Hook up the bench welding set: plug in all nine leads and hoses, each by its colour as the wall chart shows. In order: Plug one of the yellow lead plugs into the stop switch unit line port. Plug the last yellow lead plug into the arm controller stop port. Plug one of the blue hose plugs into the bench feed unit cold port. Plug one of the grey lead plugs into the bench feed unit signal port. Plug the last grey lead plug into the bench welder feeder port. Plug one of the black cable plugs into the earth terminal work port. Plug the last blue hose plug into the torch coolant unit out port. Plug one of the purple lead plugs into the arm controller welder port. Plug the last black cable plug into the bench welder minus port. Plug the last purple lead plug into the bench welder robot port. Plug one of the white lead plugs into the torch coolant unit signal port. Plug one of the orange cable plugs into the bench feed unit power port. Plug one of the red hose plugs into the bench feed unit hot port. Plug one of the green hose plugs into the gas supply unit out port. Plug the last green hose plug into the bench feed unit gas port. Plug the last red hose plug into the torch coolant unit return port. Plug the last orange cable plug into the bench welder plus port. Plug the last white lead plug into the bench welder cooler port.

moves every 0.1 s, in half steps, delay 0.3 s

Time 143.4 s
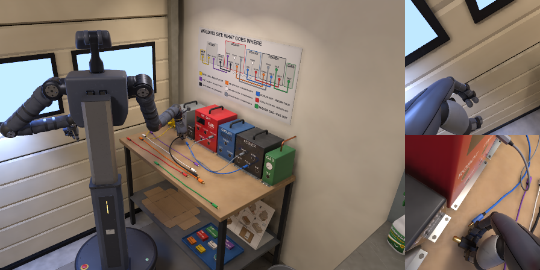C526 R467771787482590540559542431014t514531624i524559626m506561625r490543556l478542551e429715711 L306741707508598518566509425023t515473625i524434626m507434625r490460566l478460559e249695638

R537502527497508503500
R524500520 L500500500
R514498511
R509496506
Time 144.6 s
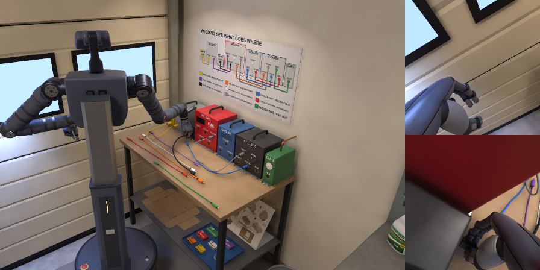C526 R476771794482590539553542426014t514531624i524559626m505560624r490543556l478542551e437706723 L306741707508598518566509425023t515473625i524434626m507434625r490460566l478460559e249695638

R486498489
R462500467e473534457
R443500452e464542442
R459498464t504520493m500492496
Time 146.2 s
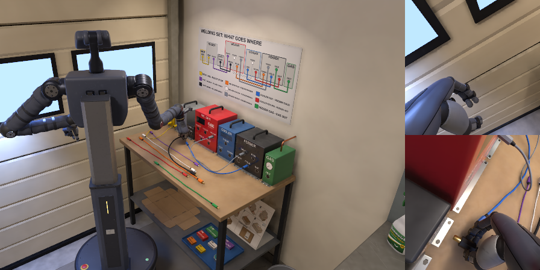C526 R472772791483590540558542430014t515531624i524560626m506560624r490543556l478542551e434711716 L306741707508598518566509425023t515473625i524434626m507434625r490460566l478460559e249695638

R507498506
R506500508
R508500508
R509500506
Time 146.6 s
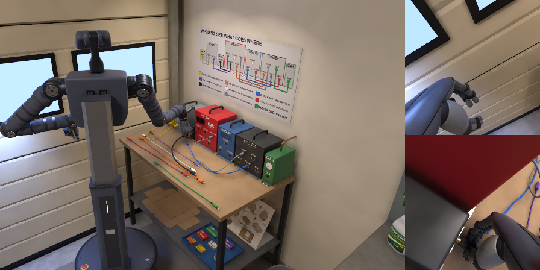C526 R476772793483590540558542431014t515531624i524560626m506560624r490543556l478542551e436709719 L306741707508598518566509425023t515473625i524434626m507434625r490460566l478460559e249695638

R507500506
hold
hold
hold
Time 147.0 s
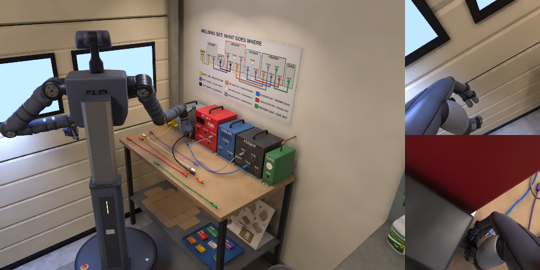C526 R477772795482590540558542431014t514531624i524559626m506561624r490543556l478542551e437708720 L306741707508598518566509425023t515473625i524434626m507434625r490460566l478460559e249695638

R510498510t506524492i497486494m500489496
R513498515t507533485i496481491m500485493
R516496520t508535484i496480491m499484492
R514496520
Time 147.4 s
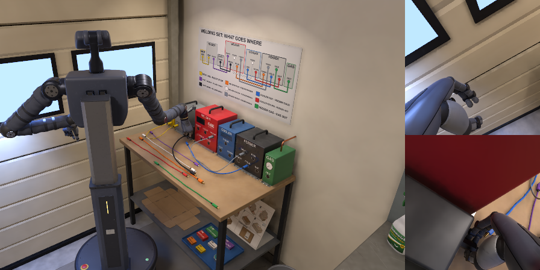C526 R477772795482590540558542431014t514531624i524559626m506561624r490543556l478542551e437708721 L306741707508598518566509425023t515473625i524434626m507434625r490460566l478460559e249695638

R516496520m499484492
R518498521
hold
Rt509535484i502480492m500485493
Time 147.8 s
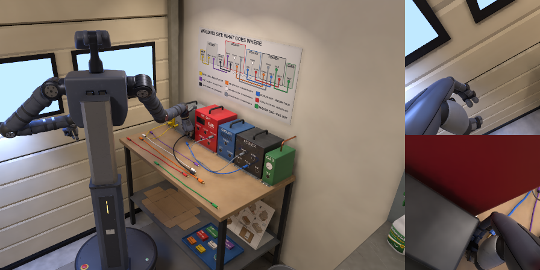C526 R479771797482590539558542430013t511532624i519560625m504560624r490543556l478542551e439705723 L306741707508598518566509425023t515473625i524434626m507434625r490460566l478460559e249695638

hold
hold
R515498514t510535483
R517498514t510536483i497479491m499484492
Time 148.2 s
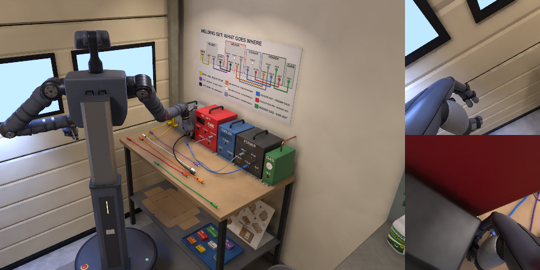C526 R479771797482590539558542430013t509532623i522560626m506560624r490543556l478542551e440704725 L306741707508598518566509425023t515473625i524434626m507434625r490460566l478460559e249695638

R515498516
R512500517m500483492
R512504517
R513506515
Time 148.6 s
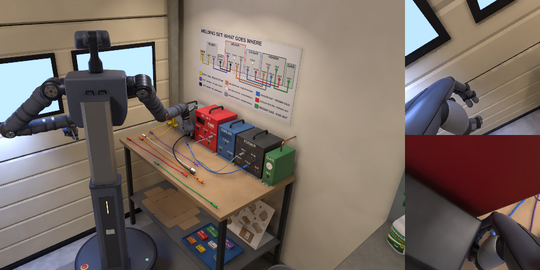C526 R480771797482590539558542430013t508532623i525559626m504561624r490543556l478542551e440704725 L306741707508598518566509425023t515473625i524434626m507434625r490460566l478460559e249695638

R513504515
R513502513
hold
hold
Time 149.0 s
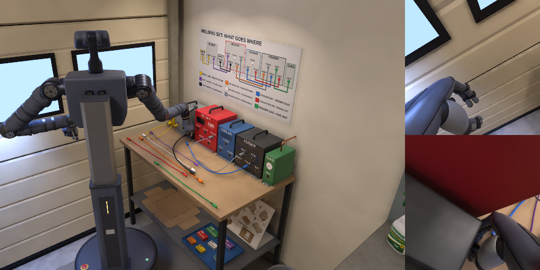C526 R480772797482590539558542430012t508532623i526559626m505560624r490543556l478542551e440704725 L306741707508598518566509425023t515473625i524434626m507434625r490460566l478460559e249695638

hold
R502502500t511532486i495483493m500486493
R492502490t510529489i495485494m501488495
R492502490t508526490i496485494m501489495
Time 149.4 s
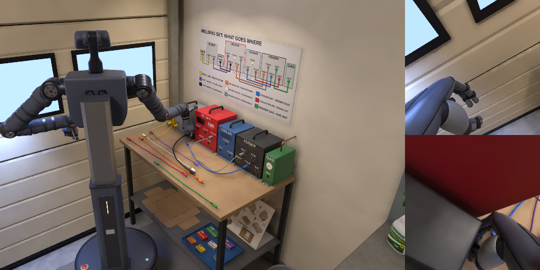C526 R480772797482590539558542430012t508532623i526559626m505560624r490543556l478542551e440704725 L306741707508598518566509425023t515473625i524434626m507434625r490460566l478460559e249695638

Rt507524491i497486495m500490496
Rt505523492i498487495
Rt504522492m499491496
R495504495t503517495i498491497m500493497
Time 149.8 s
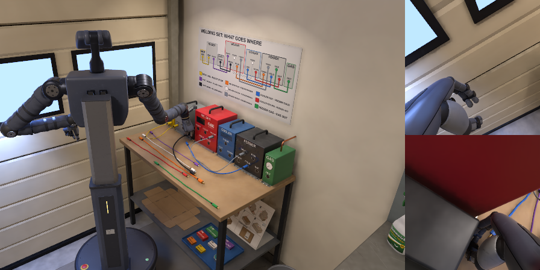C526 R479771797483590541558543431013t511532624i524560626m507561624r490543556l478542551e438707722 L306741708508598518566509425023t515473625i524434626m507434625r490460566l478460559e249695638

Rt501506499i499497499m500498499
Rt500499500i500501500m500501500
Rt500499500i500502500m500502500
Rt499498499i500504500m500504500
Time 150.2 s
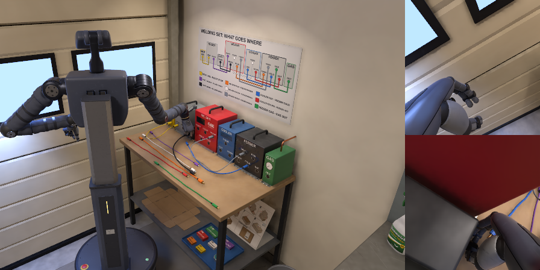C526 R479771796483590541558542431015t511530624i524560626m507561625r490543556l478542551e438707722 L306741707508598518566509425023t515473625i524434626m507434625r490460566l478460559e249695638

Rt499497499i500505500m500505500
Rt501496500i500506500r500499502l500499504
Rt503498501r500498506l500499503
Rm500501501r500499504l500498505
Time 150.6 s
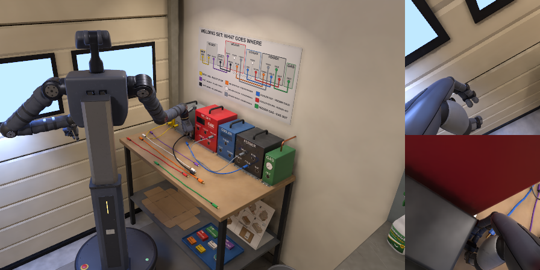C526 R478772796483590540558542431021t511528624i524563626m507564625r490543556l478542551e438707721 L306741707508598518566509425023t515473625i524434626m507434625r490460566l478460559e249695638

Rt502501500l500500503
R500498500r500500502l500500503
R501490494
R499480485r500500502l500500502
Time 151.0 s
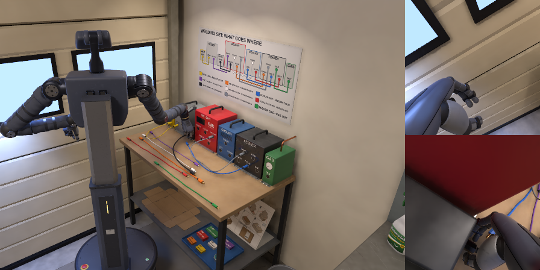C526 R478772796483590540558542431027t514525625i524568626m507567626r490541561l478540556e438707721 L306741707508598518566509425023t515473625i524434626m507434625r490460566l478460559e249695638

R488472473r500500502
R474470459l501500501
R458476449r500500502
R449484445l501499501
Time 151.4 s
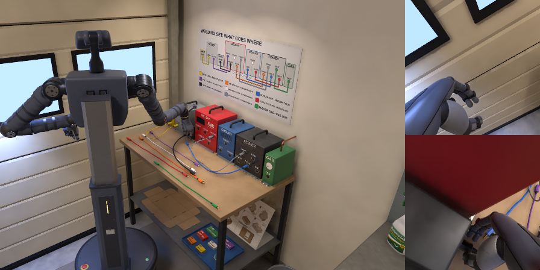C526 R478769794483590540558542431027t514526624i524568626m507567626r490541563l478540558e437709720 L306741707508598518566509425023t515473625i524434626m507434625r490460566l478460559e249695638

R465492465r500499501
R488498489r500499501
R500502500
hold
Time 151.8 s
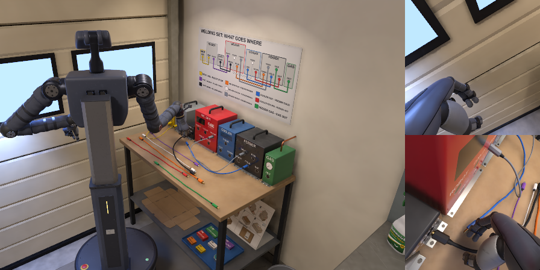C526 R469764783483590540559542431027t514526624i524568626m507567626r490541565l479539559e430716709 L306741707508598518566509425023t515473625i524434626m507434625r490460566l478460559e249695638

hold
hold
R498498500
hold
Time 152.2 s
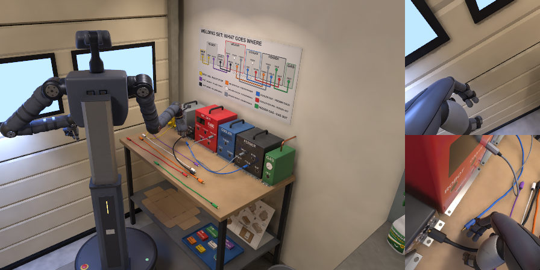C526 R468764783483590540558542431027t514526624i524568626m507567626r490540566l479539560e429717707 L306741707508598518566509425023t515473625i524434626m507434625r490460566l478460559e249695638

hold
R500500500
hold
hold
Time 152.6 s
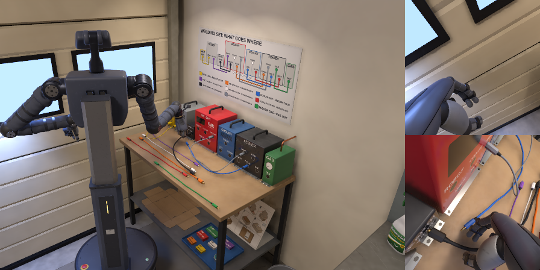C526 R468764782483590540558542431027t514526624i524568626m507567626r490540566l479539560e429717707 L306741707508598518566509425023t515473625i524434626m507434625r490460566l478460559e249695638

R528502529
R553506555502500498500
R550514559
R532526546500500498500
R515528532
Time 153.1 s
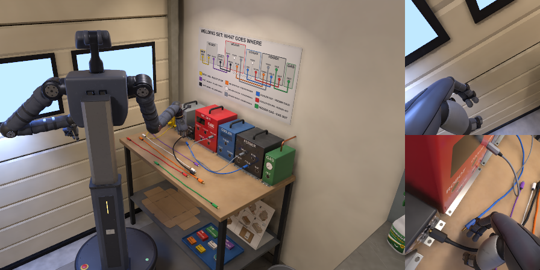C526 R470764785483590540559542431027t514526624i524568626m507567626r490540566l479539560e430715710 L306741707508598518566509425023t515473625i524434626m507434625r490460566l478460559e249695638

R500526516
R496514507
R498504502
hold
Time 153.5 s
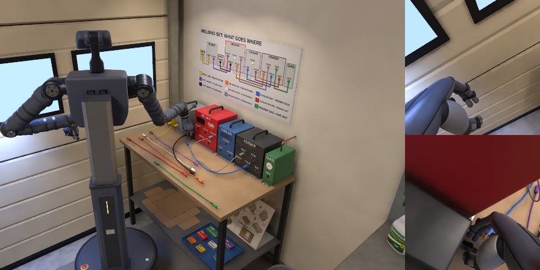C526 R478769795483590541559542431027t514526624i524568626m507567626r490540566l479539560e437708720 L306741708508598518566509425023t515473625i524434626m507434625r490460566l478460559e249695638

hold
Rt501504500i499494499m500495499
Ri499493499m500494499
Rt500504500m500495500
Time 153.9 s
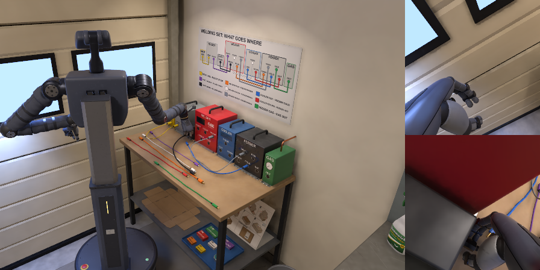C526 R478771796484590541559542431027t514526624i524568626m507567626r490540566l479539560e437708721 L306741707508598518566509425023t515473625i524434626m507434625r490460566l478460559e249695638

Rt500504500i500501500m500501500
Ri500501500m500501500
Rt500501499i500499499m500497499
Rt501508497i499494499m499493498r500500498l500500498
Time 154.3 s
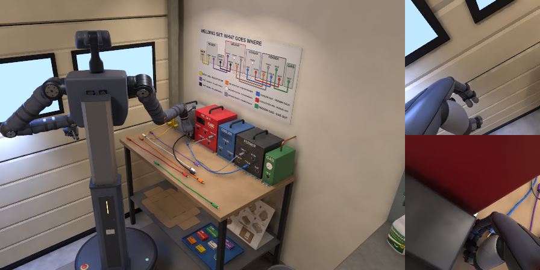C526 R478771796484590541559542431018t515530624i524563625m507563625r490540566l479539560e437708721 L306741707508598518566509425023t515473625i524434626m507434625r490460566l478460559e249695638

Rt502516495i499491498m499490497r500500497
Rt502518494i499490497m499490496l501500497
Ri499491497r500500497
Rm500490496r500500497l501501497
Rr500500497
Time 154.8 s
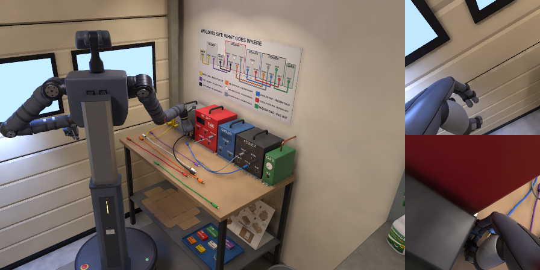C526 R478771796484590541559542431014t515532624i524562625m506562625r490540563l479539557e437708721 L306741707508598518566509425023t515473625i524434626m507434625r490460566l478460559e249695638

Rr500500497l500500498
R502498502t502521492i498489496m499488495r500500497l500500498
R505496507500500502500t503531486i497484494m499484492r499501498l500500498
R508494512497500503500t504532486m499483492r499501498l500501498
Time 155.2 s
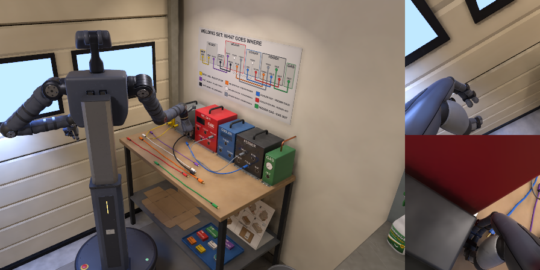C526 R478771796484590541559542431014t515533624i524562625m507562625r491540560l479540554e437708721 L306741707508598518566509425023t515473625i524434626m507434625r490460566l478460559e249695638

R511494515t504532485i498483493
R512494517t505532485m498482491r500501499l500501499
R516494520
R516494520
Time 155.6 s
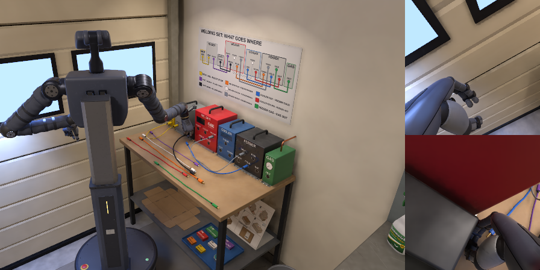C526 R478771797482590539558542430013t514534623i523562625m508562625r490541557l479540552e438706723 L306741707508598518566509425023t515473625i524434626m507434625r490460566l478460559e249695638

Rr500501499l500501499
hold
hold
R502498502t506527488i498485495m498484493r499501500
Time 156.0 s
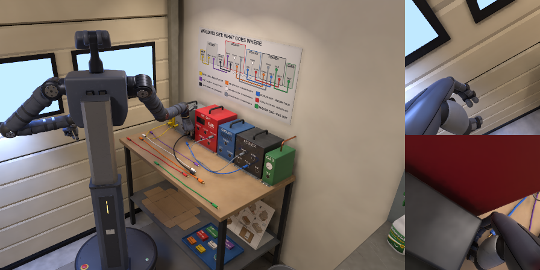C526 R479771798482590538558542430013t512534623i523562625m507562625r490542556l478542551e439704725 L306741707508598518566509425023t515473625i524434626m507434625r490460566l478460559e249695638

R494500490t505524490i498486495m498485493
R492500490t504522491i498487496m499487494
Rt503521492i498488496m499488495
Rt502520493i498489496
Rt502519493m499489495
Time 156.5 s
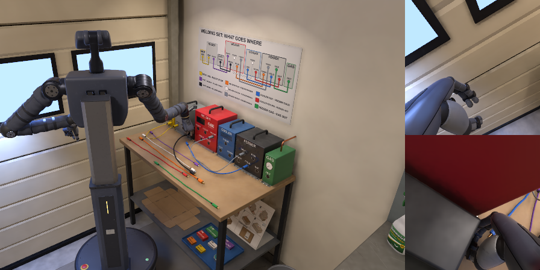C526 R479771797483590540558542430013t514534623i524562625m506562625r490543556l478542551e438706723 L306741707508598518566509425023t515473625i524434626m507434625r490460566l478460559e249695638

Rt501514495i499492497m500492496
Rt500505498i500497499m500497499
Rt500499500i500501500m500501500
Rt500498500i500502500m500502500
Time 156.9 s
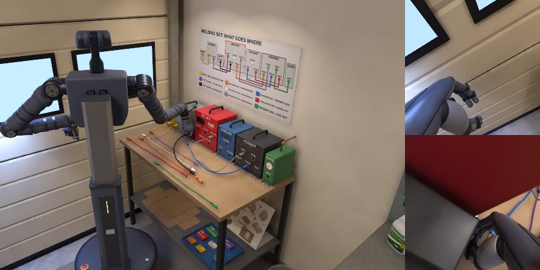C526 R479771797483590540559542431014t515533623i524562625m507562625r489543556l478542551e437706723 L306741708508598518566509425023t515473625i524434626m507434625r490460566l478460559e249695638

Rt499498500i500503500m500503500
Rt499497500i500504500m500504500
Rt500497500
Rt500497500r500500503l500499501
Rr500499504l501498505
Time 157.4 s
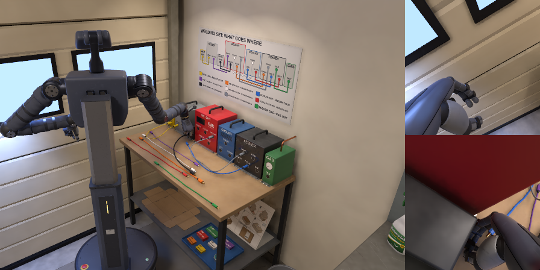C526 R478771796482590540558542431020t515530624i524565625m507565625r489543556l478542551e437707722 L306741707508598518566509425023t515473625i524434626m507434625r490460566l478460559e249695638

Rt500499501r500498507l501497505
R500498498l501498505
R501490494r500501503l500499504
R499480485r500500502l500500503
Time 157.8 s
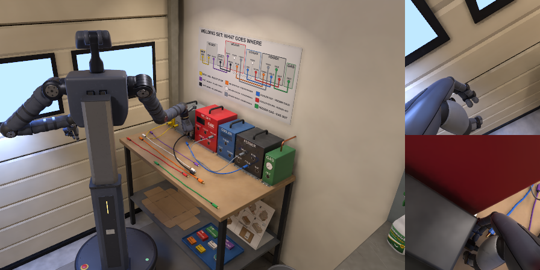C526 R478771796482590540558542431026t515527624i524568625m507568626r490542560l478540554e437707722 L306741707508598518566509425023t515473625i524434626m507434625r490460566l478460559e249695638

R488472473
R476470462r500499502
R456476449l501500501e474536445
R447482445
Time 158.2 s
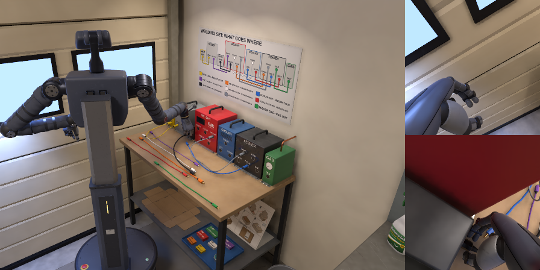C526 R478768794483590540558542430026t515527625i524568625m507568626r490541564l478539559e436710718 L306741707508598518566509425023t515473625i524434626m507434625r490460566l478460559e249695638

R465492465
R488498489
R500502500
hold
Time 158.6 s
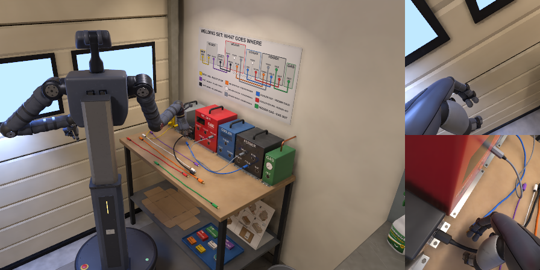C526 R468763783483590540558542431026t515527625i524568625m507568626r490541566l479539560e430716708 L306741707508598518566509425023t515473625i524434626m507434625r490460566l478460559e249695638

hold
hold
R504498493497486495500t501503499i500499500m499498499
R511498486494472490500t501510498i499496499m499495498r500500498l500501498
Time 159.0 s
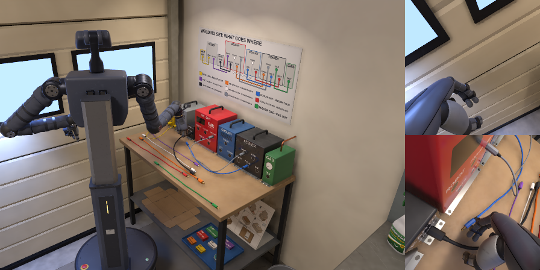C526 R468763783482590540558542431026t515527625i524568625m507568626r490541566l479539560e429716708 L306741707508598518566509425023t515473625i524434626m507434625r490460566l478460559e249695638

R516498483494466488500t501504499i500499499m500498499r500499500l500501500
R514498483496466489500t501508498i499496499m500496499r500500498l500500499
R514498483496468489500t499495501i500501501m500502501r500500501l500500501
R512496484497468487500m500502501
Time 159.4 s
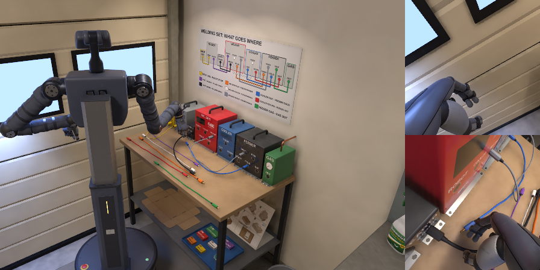C526 R469763781482592536567538436021t515530624i524566625m506565625r490541565l479539559e431717706 L306741707508598518566509425023t515473625i524434626m507434625r490460566l478460559e249695638

R512496484497466487500
R512498482497466487500
R512500482499468487500
R512498482501468488500
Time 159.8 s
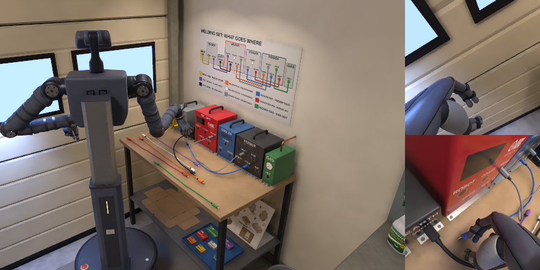C526 R472762777483595527586528457021t515529624i523566625m506565625r490540566l478539559e437719696 L306741707508598518566509425023t515473625i524434626m507434625r490460566l478460559e249695638

R514498483501466488500
R512498482503466486500e534500448
R513498480503468486500
R515498481503468488500
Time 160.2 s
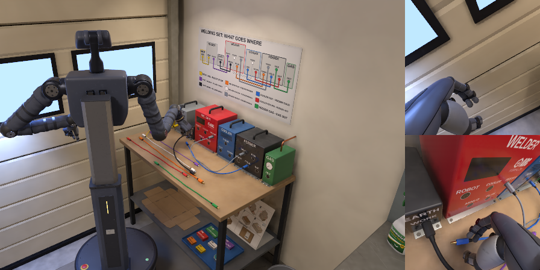C526 R475762773486596522596519480023t515528624i523566625m506566625r490540566l478539560e442720687 L306741707508598518566509425023t515473625i524434626m507434625r490460566l478460559e249695638

R514498483505466489500
R512498482507466489500
R513500480507468489500
R512498482507470489500
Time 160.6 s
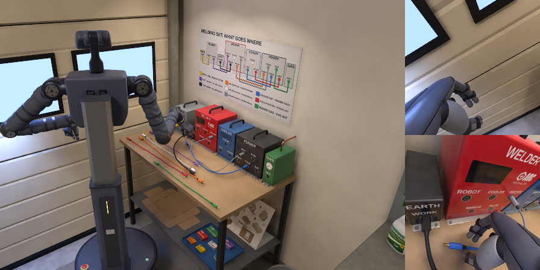C526 R479762769490597521599509506023t515528624i523566625m506566625r490540566l478539560e449719675 L306741707508598518566509425023t515473625i524434626m507434625r490460566l478460559e249695638

R507498489504480493500
hold
hold
hold
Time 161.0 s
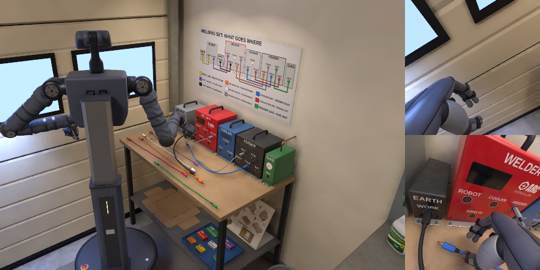C526 R481761765493597523596500529023t515528624i523566625m506566625r490540566l478539560e455717665 L306741707508598518566509425023t515473625i524434626m507434625r490460566l478460559e249695638

hold
hold
R491524531495500495500
R481550557490500491500e483510572
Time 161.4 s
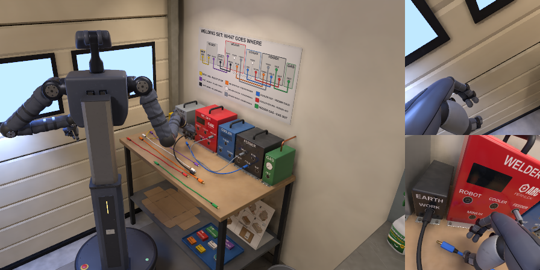C526 R481761765493597523595500531023t515528624i523566625m506566625r490540566l478539560e455717665 L306741707508598518566509425023t515473625i524434626m507434625r490460566l478460559e249695638

R483562545492500492500e483508558
R494564519e484506527
R498552502e488504509
R499536496e492502506
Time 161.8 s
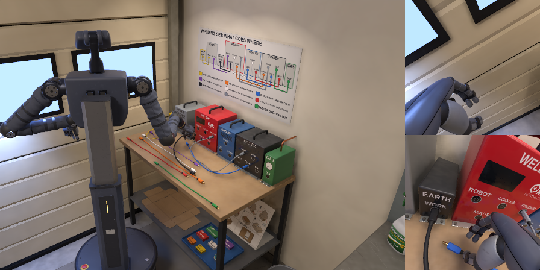C526 R479768772497598519595497531023t515528624i523566625m506566625r490540566l478539560e452718675 L306741707508598518566509425023t515473625i524434626m507434625r490460566l478460559e249695638

R500518498
hold
hold
Rt501499500
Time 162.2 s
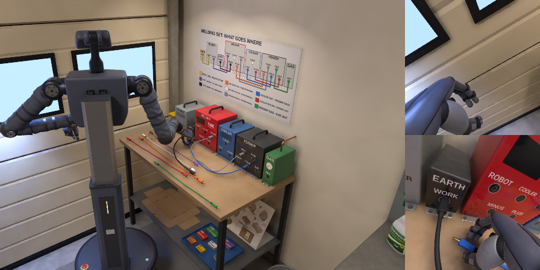C526 R479778773498598518595497531023t515528624i523566625m506566625r490540566l478539560e450719677 L306741707508598518566509425023t515473625i524434626m507434625r490460566l478460559e249694638

Rt501504501i500496500m500497501
Ri500495500m500496501
Rt501505500i500495500m500496500
Rt501507500i500495500m500495500
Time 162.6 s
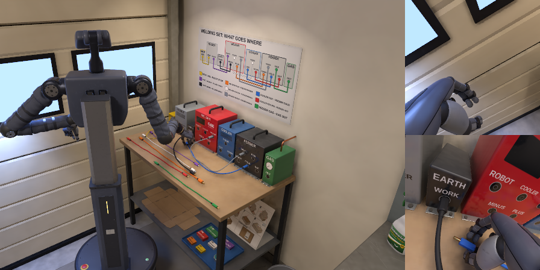C526 R478778774498598518595496531022t514528624i523566625m506565625r490540566l478539560e450719677 L306741707508598518566509425023t515473625i524434626m507434625r490460566l478460559e249694638

R498506498t500507499i500495500m500495500
Rt500501499i500499499m500495500
Rt501507498i500497499m500498499
Rt502515495i499494497m500495497r500500498l501500498
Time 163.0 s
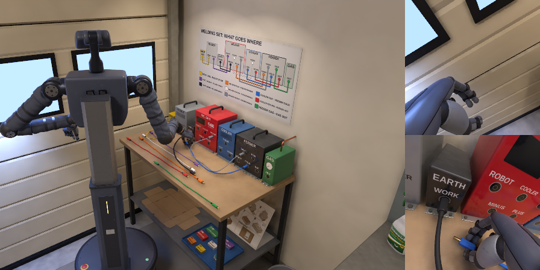C526 R479778774498598518595496531013t515533625i524560626m506560625r490540566l478539560e450719677 L306741707508598518566509425023t515473625i524434626m507434625r490460566l478460559e249694638

Rt502522492i498490497m499493496r500500497
Rt502522492m499492496l501500497
Ri498490497r500500497
Rt503520493i498489496m500491496r500500497l501500498
